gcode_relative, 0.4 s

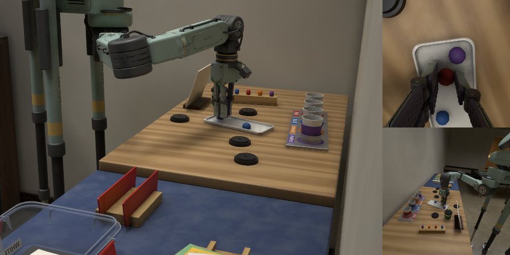R 587 20 40, 0 0 -100, 45 89 1, 23. Base. Camera 917 -1405 445, -28 91 -30, 95 30 3

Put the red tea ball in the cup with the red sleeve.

G91 G1 X55.1 Y36.7 Z42.7 A0.0 B0.0 C0.2 S15.4
